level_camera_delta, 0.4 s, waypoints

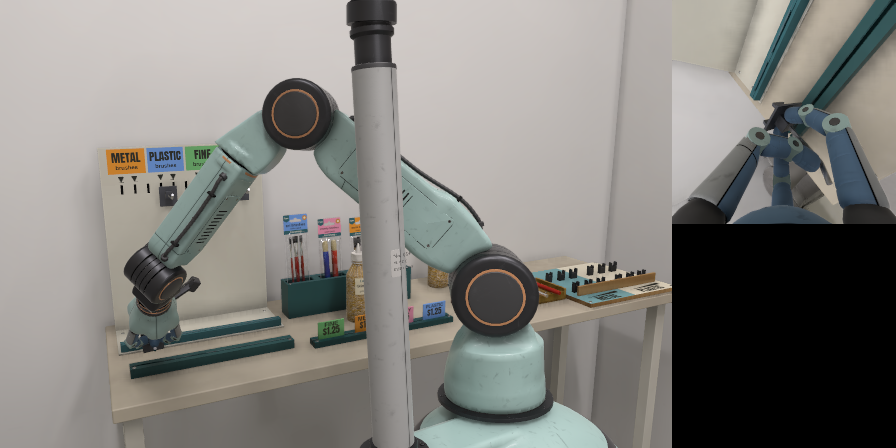R -367 433 1025, -29 71 65, 27 71 -65, 21, tips 0 28 102, 13 2 144, -14 3 144. Base. Camera 1410, 0 20 98, 100 1 0

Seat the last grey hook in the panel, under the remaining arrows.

R489336494501500506485t500500500i485497492m516497492 B500500500
